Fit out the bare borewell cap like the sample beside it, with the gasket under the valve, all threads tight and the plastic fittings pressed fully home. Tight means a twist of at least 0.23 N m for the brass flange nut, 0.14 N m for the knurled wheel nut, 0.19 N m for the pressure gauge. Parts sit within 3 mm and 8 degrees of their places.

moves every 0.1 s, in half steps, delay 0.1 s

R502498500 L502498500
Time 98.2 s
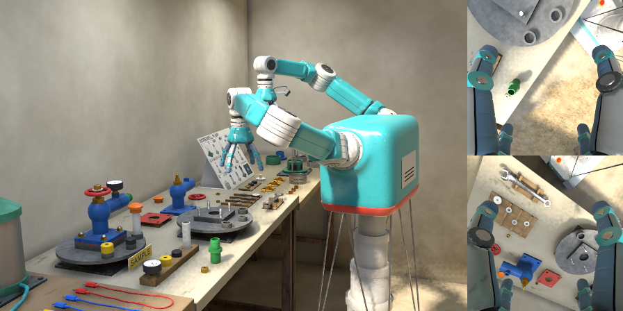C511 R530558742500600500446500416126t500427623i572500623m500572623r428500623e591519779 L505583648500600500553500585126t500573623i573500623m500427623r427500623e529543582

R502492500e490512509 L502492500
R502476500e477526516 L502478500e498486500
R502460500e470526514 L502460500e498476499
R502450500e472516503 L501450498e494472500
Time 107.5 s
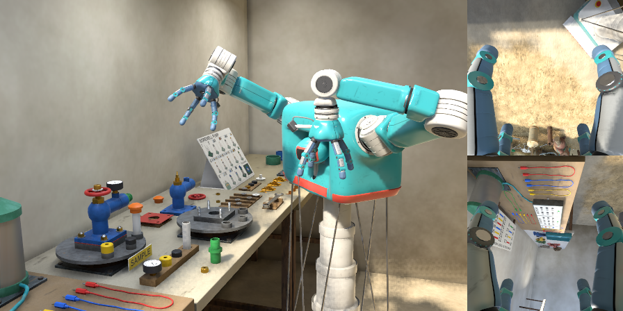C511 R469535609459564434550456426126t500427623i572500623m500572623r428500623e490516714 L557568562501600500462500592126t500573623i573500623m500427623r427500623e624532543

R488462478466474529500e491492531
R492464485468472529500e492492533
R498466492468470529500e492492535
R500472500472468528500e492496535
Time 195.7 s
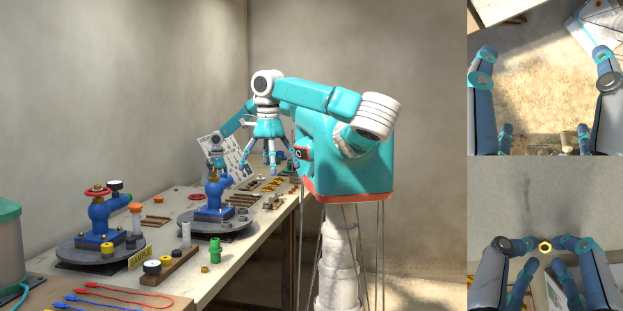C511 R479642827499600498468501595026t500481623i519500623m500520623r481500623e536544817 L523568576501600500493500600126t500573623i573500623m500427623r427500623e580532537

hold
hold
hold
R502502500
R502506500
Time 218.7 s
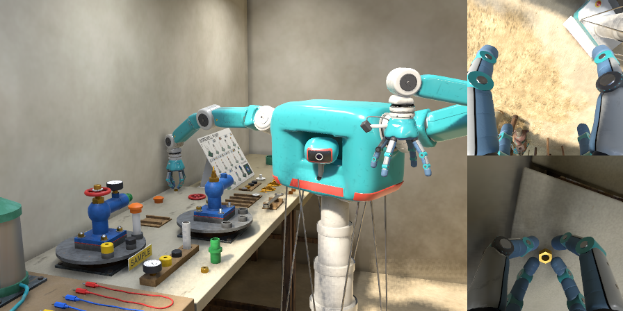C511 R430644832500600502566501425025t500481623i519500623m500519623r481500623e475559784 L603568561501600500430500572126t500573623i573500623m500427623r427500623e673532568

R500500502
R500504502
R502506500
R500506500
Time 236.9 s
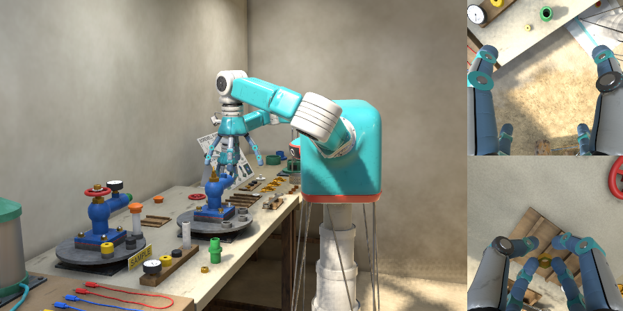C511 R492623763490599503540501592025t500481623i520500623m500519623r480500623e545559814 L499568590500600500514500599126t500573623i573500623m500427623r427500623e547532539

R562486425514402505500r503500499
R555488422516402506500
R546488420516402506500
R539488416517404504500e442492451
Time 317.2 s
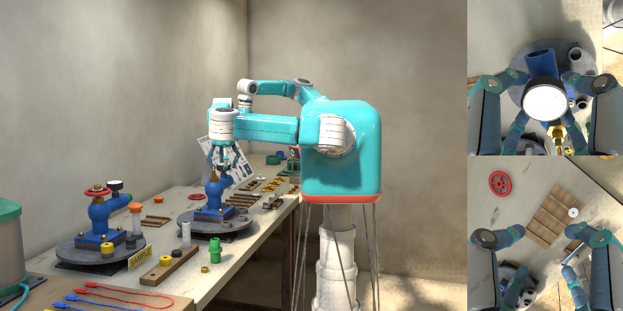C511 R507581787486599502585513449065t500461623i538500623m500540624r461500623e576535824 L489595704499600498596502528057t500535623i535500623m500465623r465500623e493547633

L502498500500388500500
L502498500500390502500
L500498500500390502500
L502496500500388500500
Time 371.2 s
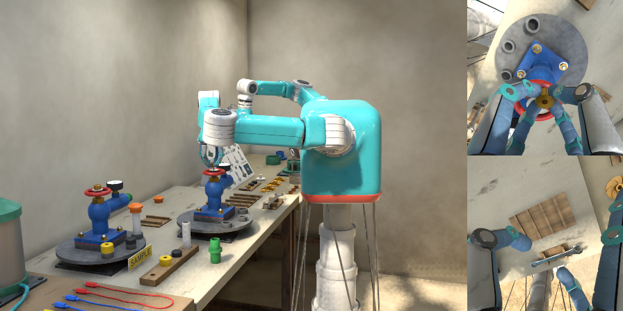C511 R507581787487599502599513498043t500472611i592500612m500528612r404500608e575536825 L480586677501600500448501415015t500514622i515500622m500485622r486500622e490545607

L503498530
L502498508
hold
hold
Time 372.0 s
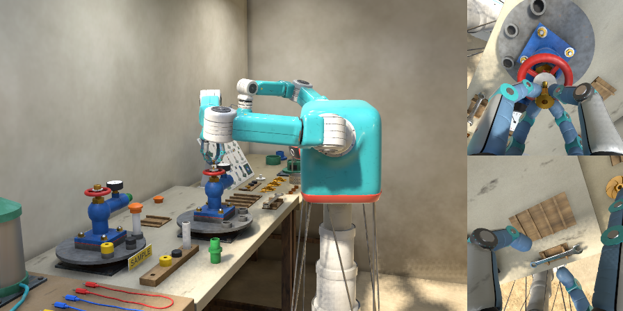C511 R507581787487599502599513498043t500472611i592500612m500528612r404500608e575536825 L481587684501600500448501414015t500514622i515500622m500485622r486500622e490545613

hold
hold
hold
L502496500500498500500
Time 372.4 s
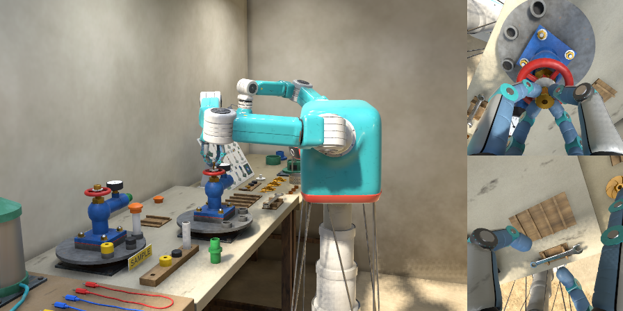C511 R507581787487599502599513498043t500472611i592500612m500528612r404500608e575536825 L481588683501600501449501414015t500514622i515500622m500485622r486500622e490545612

L502498501
hold
L500500500
L500502500
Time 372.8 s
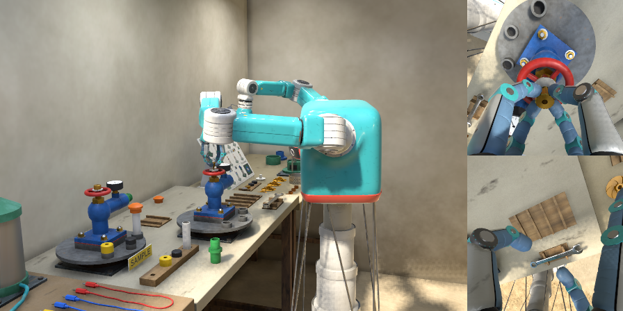C511 R507581787487599502599513498043t500472611i592500612m500528612r404500608e575536825 L481588683501600500449501414015t500514622i515500622m500485622r486500622e490545613

L502502500
L502502500
hold
hold
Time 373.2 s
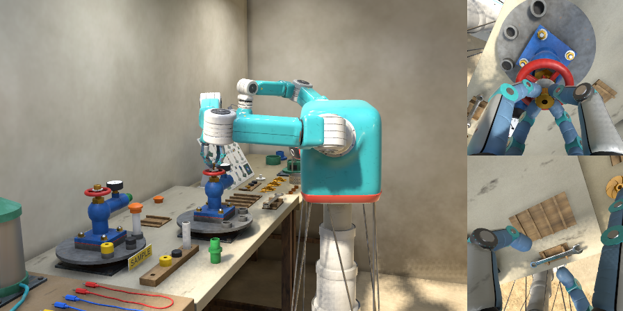C511 R507581787487599502599513498043t500472611i592500612m500528612r404500608e575536825 L481589683501600500449501414015t500514622i515500622m500485622r486500622e490546612

hold
L502502500
L502508500
L502506500
hold
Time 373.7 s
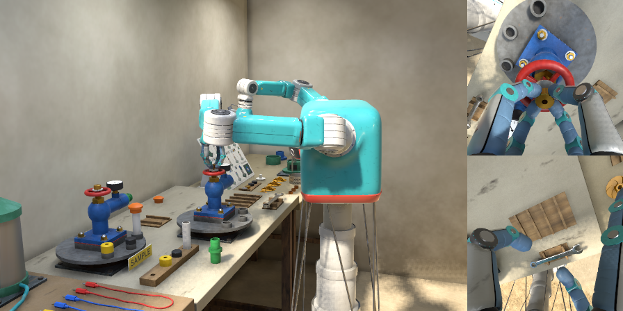C511 R507581787487599502599513498043t500472611i592500612m500528612r404500608e575536825 L481590683501600500449501414015t500514622i515500622m500485622r486500622e490547612

hold
L502498501500548500500
L502496501500594500500
L500496502500612500500
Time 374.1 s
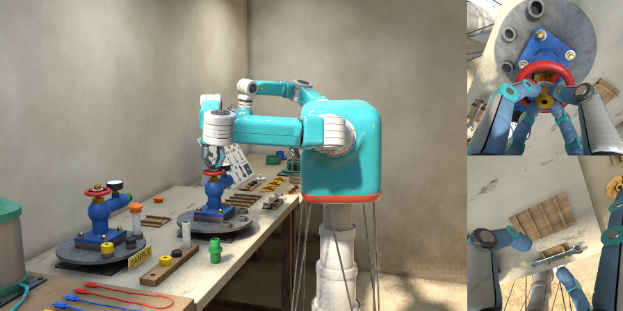C511 R507581787487599502599513498043t500472611i592500612m500528612r404500608e575536825 L481590683501600500438501421015t500514622i515500622m500485622r486500622e490547612

L502496500500612500500
L502496500500614500500
L502496501500614500500
L502496500500614500500
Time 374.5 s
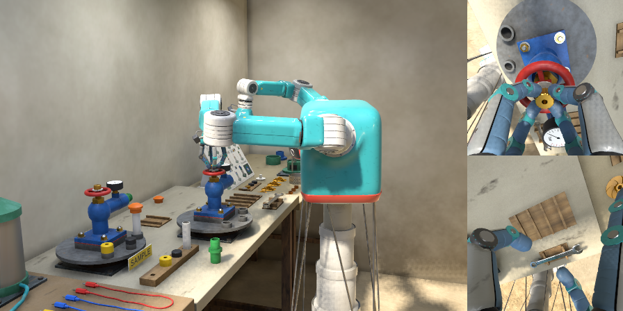C511 R507581787487599502599513498043t500472611i592500612m500528612r404500608e575536825 L481590683501600499400501493016t500514622i515500622m500485622r486500622e490547613

L502496500500614500500
L502496500500614500500
L502496500500614500500
L502496500500614500500e502492501
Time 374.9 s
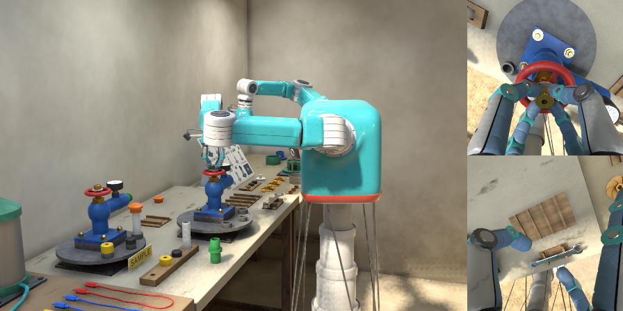C511 R507581787487599502599513498043t500472611i592500612m500528612r404500608e575536825 L481590683500600498428502570016t500514622i515500622m500485622r486500622e490548614

L502496500500614500500e501480498
L502496500500614500500
L502496500500614500500
L502496500500614500500
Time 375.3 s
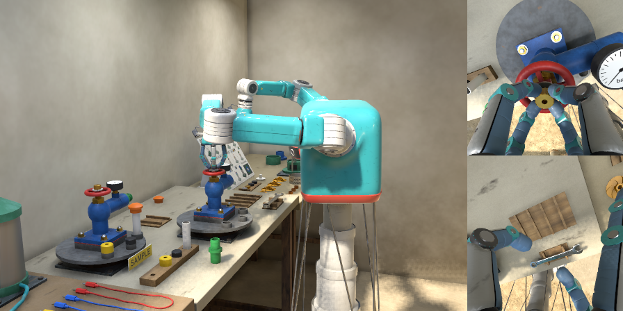C511 R507581787487599502599513498043t500472611i592500612m500528612r404500608e575536825 L481590683499600498504502600016t500514622i515500622m500485622r486500622e490546613

L500496500500614500500
L500496500500614500500
L500496500500614500500
L500496500500614500500
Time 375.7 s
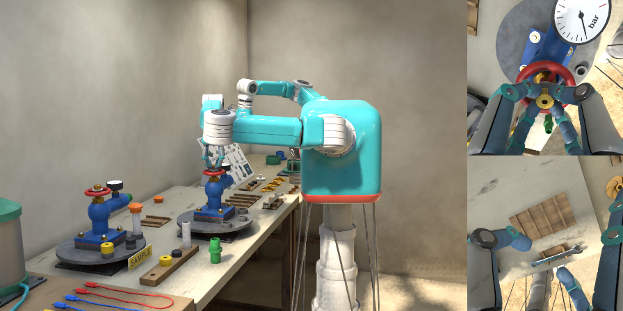C511 R508581787487599502599513498043t500472611i592500612m500528612r404500608e575536825 L481590683499600499578502563016t500514622i514500622m500485622r486500622e490547613

L500496500500614500500
L500496500500614500500
L500496500500614500500
L500496500500614500500
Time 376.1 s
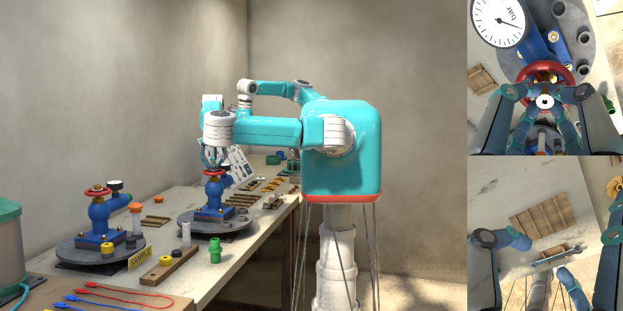C511 R507581787487599502599513498043t500472611i592500612m500528612r404500608e575536825 L481590683499600500596501473016t500514622i514500622m500485622r486500622e490548612

L500496500500614500500
L500496500500614500500t500484491i479501487m501521488r522501487
L500496500500606500500
L500496500500568500500
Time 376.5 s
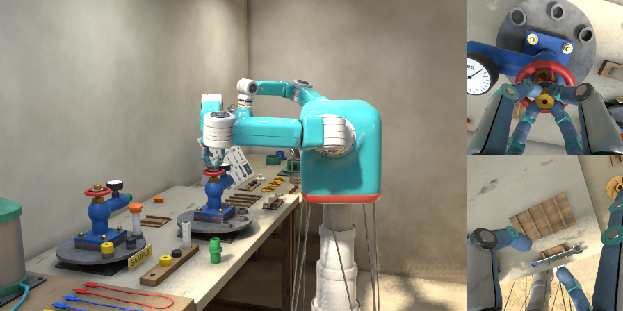C511 R508581787487599502599513498043t500472611i592500612m500528612r404500608e575536825 L481590683500600501554501416016t500514622i515500622m500485622r486500622e490548612

hold
hold
hold
Lt500492496i488501495m501511495r511501495
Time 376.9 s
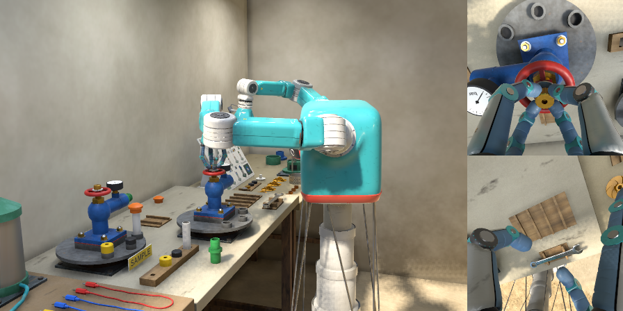C511 R508581787487599502599513498043t500472611i592500612m500528612r404500608e575536825 L481590683500600501526501404016t500514622i515500622m500485622r486500622e490549612

L500494502t500501500i499500500m500501500r501500500
Lt500502500i501500500m500499500r499500500
L502494500500492500500t500502500i502500500m500497500r497500500
L502496500500454502500t500502499i503500499m500497499r497500499
L502496500500414502500i502500499
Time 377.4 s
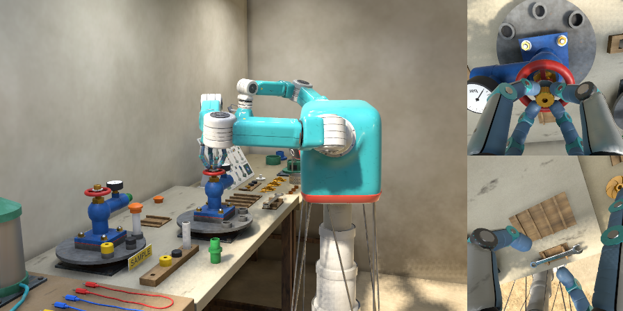C511 R507581787487599502599513498043t500472611i592500612m500528612r404500608e575536825 L481590683500600501540501408021t500517623i518500623m500483623r483500623e490548612

L502498500500394500500
L502498500500388500500t500501500i501500500m500499500r498500500
L502498500500388500500t500501501m500499501
L502498500500388500500t500502501i501500501m500499501r498500501
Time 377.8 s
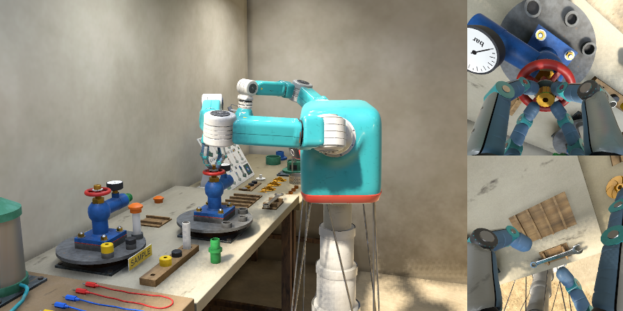C511 R507581787487599502599513498043t500472611i592500612m500528612r404500608e575536825 L481590683499600500590501456024t500518622i519500622m500481622r481500622e490547612

L502498500500388500500m500499501
L502496501500388502500m500499500
L502496501500388502500i501500500
L502498500500388500500
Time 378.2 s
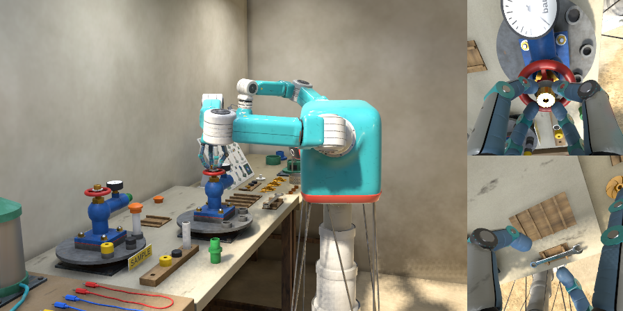C511 R507581787487599502599513498043t500472611i592500612m500528612r404500608e575536825 L481590683498600499593502536027t500520623i520500623m500480623r480500623e490546613

L502498500500388500500
L502498500500388502500
L502496500500390502500
L502496500500388502500
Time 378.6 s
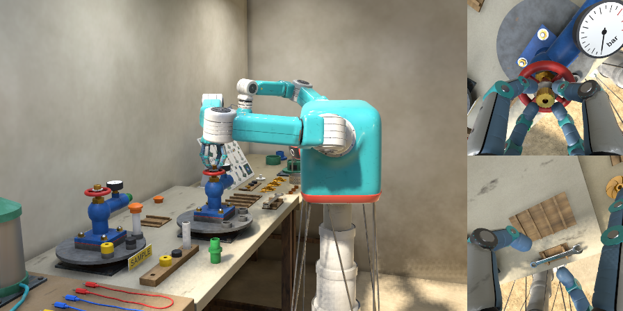C511 R507581787487599502599513498043t500472611i592500612m500528612r404500608e575536825 L481590683499600498527502596027t500520623i521500623m500480623r480500623e490545613

L502498500500388502500
L502498500500388500500
L500496500502388500500
L500496500500388502500
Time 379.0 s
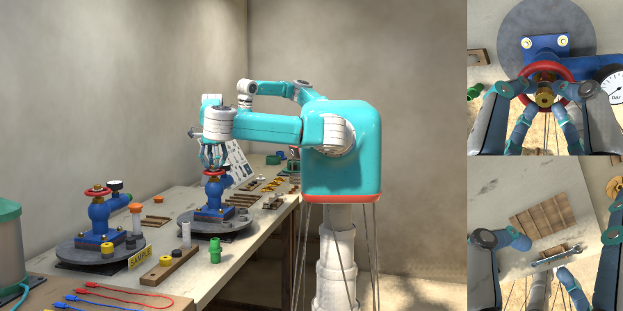C511 R507581787487599502599513498043t500472611i592500612m500528612r404500608e575536825 L481590683500600498456502590027t500520623i521500623m500480623r480500623e490544613

L502498500500388502500
L502498500500390500500
L502498500500388500500
L502498500500388500500e500504498
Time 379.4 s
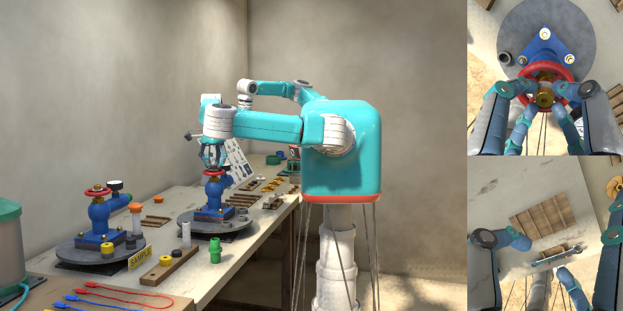C511 R507581787487599502599513498043t500472611i592500612m500528612r404500608e575536825 L481590683501600498404502529027t500520623i521500623m500480623r480500623e490542613

L502496500500388502500
L502498500500388502500
L502498500500388500500
L502498500500388500500
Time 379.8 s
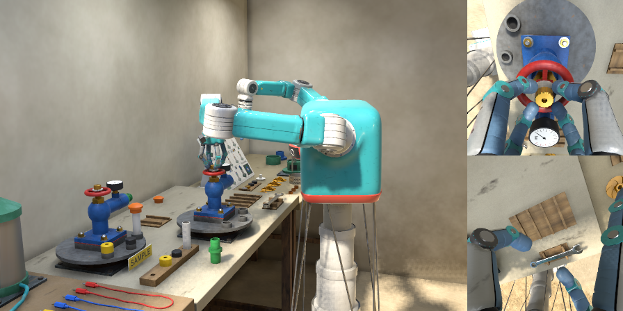C511 R507581787487599502599513498043t500472611i592500612m500528612r404500608e575536825 L481590683501600499414500449027t500520623i521500623m500480623r480500623e490542612

L502496500500388500500
L502496500500396500500
L502496500500436502500
L502498500500476502500
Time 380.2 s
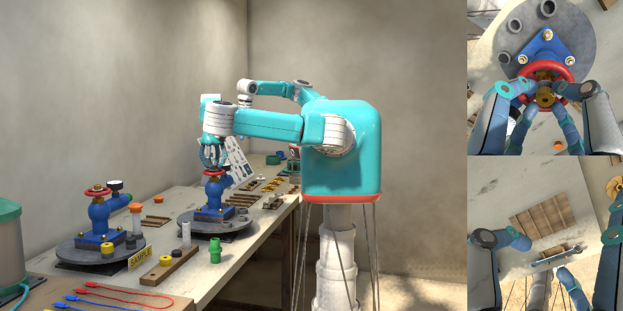C511 R507581787487599502599513498043t500472611i592500612m500528612r404500608e575536825 L481590683501600500474500404027t500520623i521500623m500480623r480500623e490540612

L502498500500496500500
hold
Lt500496500i496500500m500503500r504500500
Lt500495500i495500500m500504500r505500500
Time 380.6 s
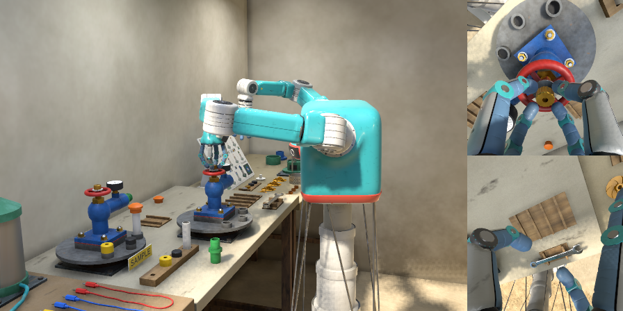C511 R507581787487599502599513498043t500472611i592500612m500528612r404500608e575536825 L481590683501600500478500403027t500520623i521500623m500480623r480500623e491540612

L501498498m500504500r505500500
Lt500497500i496500500m500504500r504500500
L502498500500508500500t500496498i494500497m500505498r506500497
L502496500500546500500t500491495i485500492m500514493r515500492
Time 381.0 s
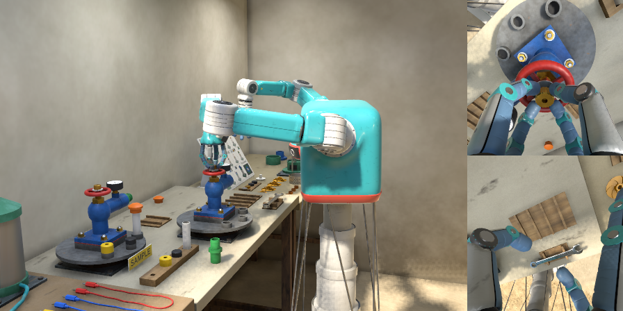C511 R507581787487599502599513498043t500472611i592500612m500528612r404500608e575536825 L481590683501600500477500403019t500516623i517500624m500483623r484500624e491540612

L500498500500586500500t500485491i477500486m500521487r523500485
L500496500500606500500m500521487
L502496500500612500500
L502496500500612500500r521500487
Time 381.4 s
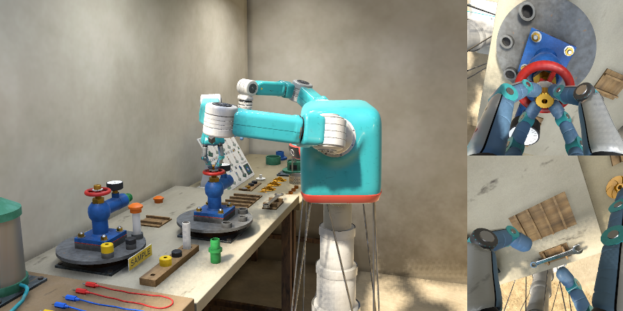C511 R507581787487599502599513498043t500472611i592500612m500528612r404500608e575536825 L481590683501600500418501443016t500514622i515500622m500485622r485500622e490542612

L502494500500612500500
L502494500500612500500
L502496500500612500500
L502496500500610500500
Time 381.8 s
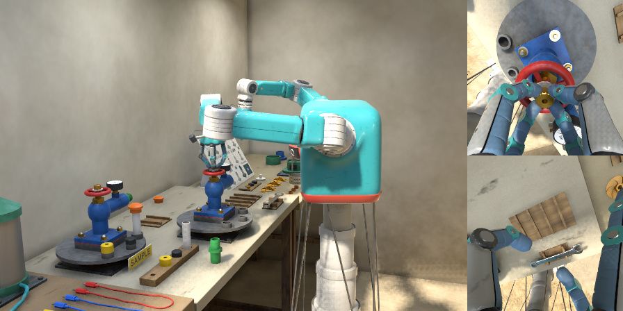C511 R507581787487599502599513498043t500472611i592500612m500528612r404500608e575536825 L481590683501600499402501522016t500514622i515500622m500485622r485500622e490543613

L502494500500612500500
L502496500500612500500
L502496500500612500500
L502494500500612500500
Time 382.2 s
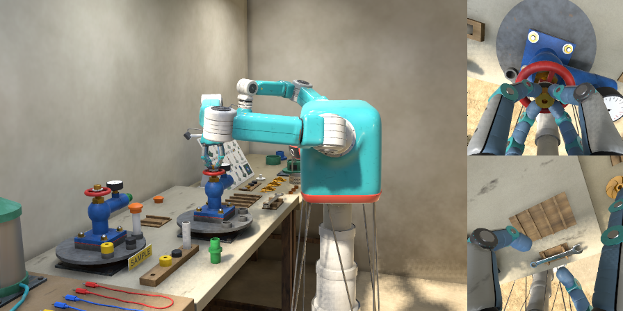C511 R507581787487599502599513498043t500472611i592500612m500528612r404500608e575536825 L481590683500600498441501581016t500514622i515500622m500485622r485500622e490544613

L502496500500612500500
L502496500500610500500
L502494500498612500500
L502496500498612500500
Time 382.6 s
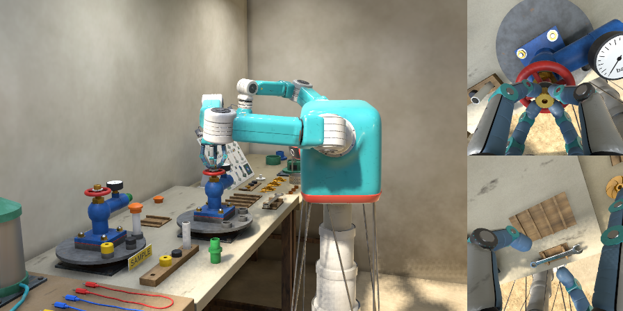C511 R507581787487599502599513498043t500472611i592500612m500528612r404500608e575536825 L481590683499600498520502598016t500514622i515500622m500485622r485500622e490545613

L502496500500612500500
L501494498500612498500
L500494498500612498500
L500496500500612500500
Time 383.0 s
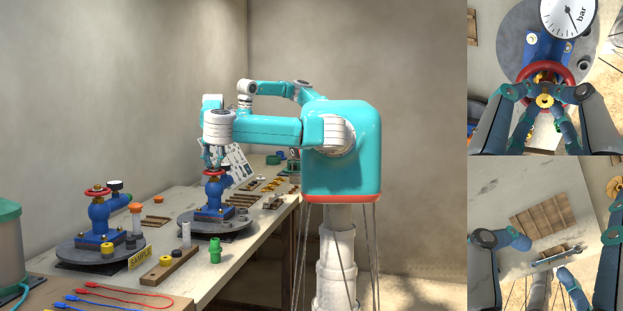C511 R507581787487599502599513498043t500472611i592500612m500528612r404500608e575536825 L481590683499600499586502551016t500514622i515500622m500485622r485500622e490546613

L502496500500610500500
L500496500500612500500
L500496500500612500500
L500494500500612500500
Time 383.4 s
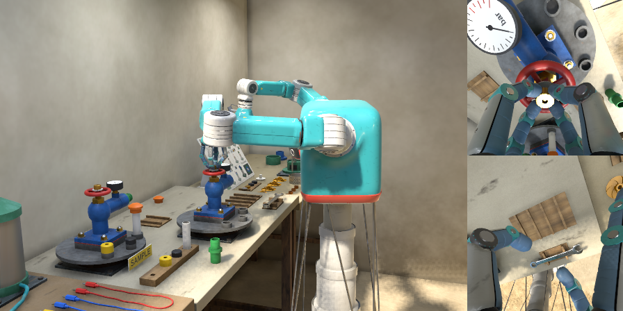C511 R507581787487599502599513498043t500472611i592500612m500528612r404500608e575536825 L481590683499600500596501472016t500514622i515500622m500485622r485500622e490547612

L500494500500612500500
L500496500500612500500
L500496500500604500500
L500494500500566500500
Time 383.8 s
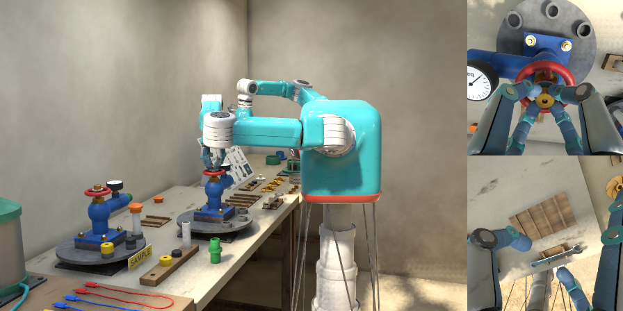C511 R507581787487599502599513498043t500472611i592500612m500528612r404500608e575536825 L481590683500600501545501411016t500514622i515500622m500485622r486500622e490548612

L500494500500524500500
hold
hold
hold
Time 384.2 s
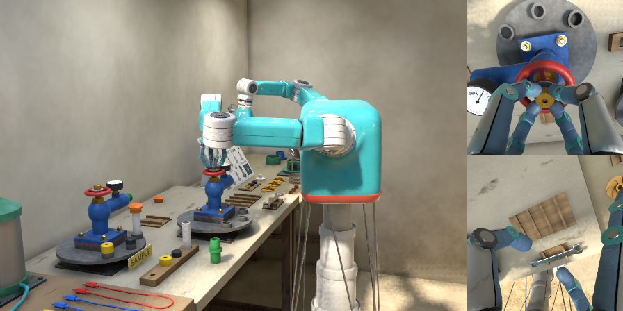C511 R507581787487599502599513498043t500472611i592500612m500528612r404500608e575536825 L481590683500600501526501404016t500515622i515500622m500485622r485500622e490549612

Lt500490495i484500491m500515492r516500491
Lt500496498i494500497m500505497r506500497
Lt500501500i501500500m500499500r499500500
L502496500500490500500t500502500i502500500m500498500r498500500
L502496500500452502500t500503500i502500500m500497500r497500500
L502496500500414502500
L502498500500394500500m500499500
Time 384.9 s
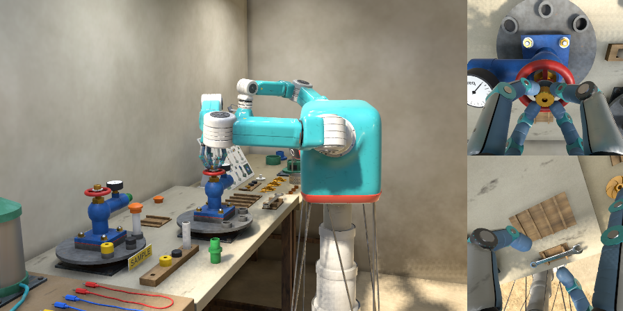C511 R507581787487599502599513498043t500472611i592500612m500528612r404500608e575536825 L481590683499600501548501413021t500517622i518500623m500483622r483500622e490548612

L502498500500390500500t500501500i501500500
L502498500500390500500t500502500i502500500m500499500r498500500
L502498500500388500500
L502498500500388500500m500498501
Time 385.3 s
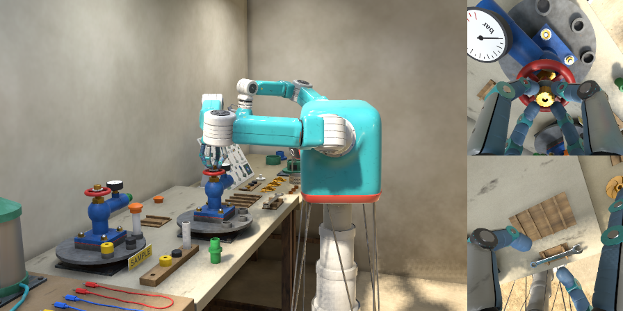C511 R507581787487599502599513498043t500472611i592500612m500528612r404500608e575536825 L481590683499600500597501475024t500519622i519500623m500481622r481500622e490547612

L502498501500390500500t500501501r499500501
L502498501500388502500
L502496500500388502500i501500501
L502496500500388500500
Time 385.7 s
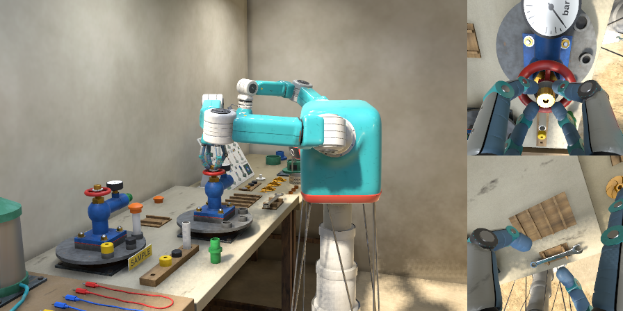C511 R507581787487599502599513498043t500472611i592500612m500528612r404500608e575536825 L481590683498600499584502555027t500520623i520500623m500480623r480500623e490546613

L502498500502388500500i501500500
L502498500500388502500
L502496500500390502500e500502500
L502496500500388500500
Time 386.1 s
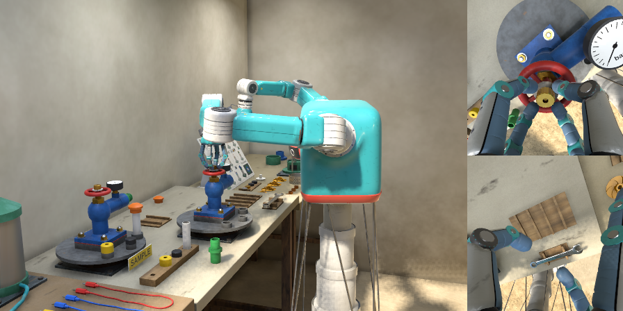C511 R507581787487599502599513498043t500472611i592500612m500528612r404500608e575536825 L481590683499600498516502599027t500520623i521500623m500480623r480500623e490545613

L502498500500388500500
L500498500500388500500
L502498500500388502500
L502498500500390502500
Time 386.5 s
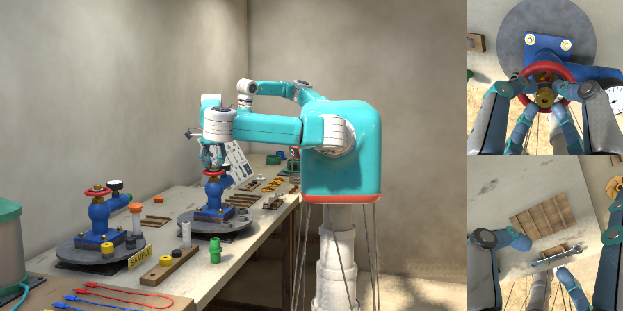C511 R507581787487599502599513498043t500472611i592500612m500528612r404500608e575537824 L481590683500600498438502579027t500520623i521500623m500480623r480500623e490544613

L502496500500390500500
L500496500500388500500
L500496500500388500500
L502498500500388500500
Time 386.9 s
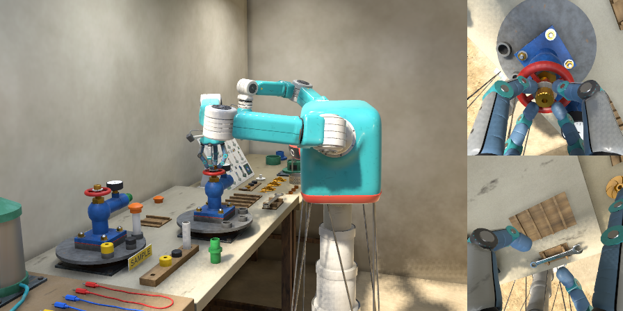C511 R507581787487599502599513498043t500472611i592500612m500528612r404500608e575536824 L481590683501600499400501508027t500520623i521500623m500480623r480500623e490543613

L504498499500388502500
L502498500500388502500
L502496500500388500500
L502496500500390500500
